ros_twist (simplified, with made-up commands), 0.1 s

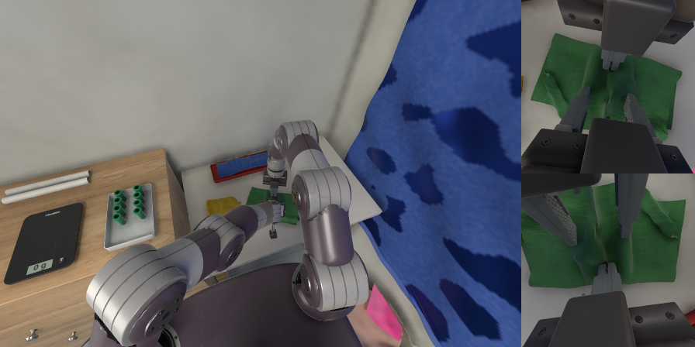R 477 -257 25, -16 8 -98, 45 89 0, 2. L 415 -228 33, 50 -27 -82, -48 -88 0, 54. Base. Head -20 52. Camera 13 -28 829, 58 -21 -79, -34 -94 0

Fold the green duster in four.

right_twist: {linear: {x: 0.000, y: 0.000, z: 0.000}, angular: {x: 0.00, y: 0.00, z: 0.00}}
right_gripper: {position: 0.000}
left_twist: {linear: {x: 0.000, y: 0.000, z: -0.030}, angular: {x: 0.00, y: 0.00, z: 0.00}}
left_gripper: {position: 0.054}
cmd_vel: {linear: {x: 0.000, y: 0.000}, angular: {z: 0.00}}
head: {pan: 0.00, tilt: 0.00}
